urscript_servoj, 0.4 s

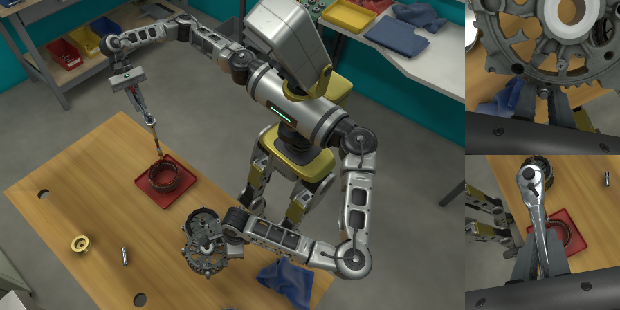R joints 78 91 -65 95 -50 91 -71, 367 -387 378, 11 64 -76, 99 -17 -1, 13. L joints 73 38 -81 106 -105 90 28, 424 130 190, 2 -2 -100, -63 -78 0, 14. Torso joints 473. Base. Camera 656 381 1176, -39 -43 -82, -74 68 0
servoj([1.3567, 1.5919, -1.1278, 1.6609, -0.8643, 1.5931, -1.2340]) # right
rq_move(225) # right
servoj([1.2666, 0.6688, -1.4186, 1.8506, -1.8239, 1.5699, 0.4804]) # left
rq_move(222) # left
set_torso([0.473])
set_base([0.000, 0.000, 0.0000])

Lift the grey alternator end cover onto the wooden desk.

servoj([1.3577, 1.5938, -1.1263, 1.6607, -0.8612, 1.5948, -1.2344]) # right
rq_move(255) # right
servoj([1.1969, 0.7631, -1.4302, 1.7032, -1.8673, 1.4461, 0.2568]) # left
rq_move(254) # left
set_base([0.000, 0.000, 0.0002])
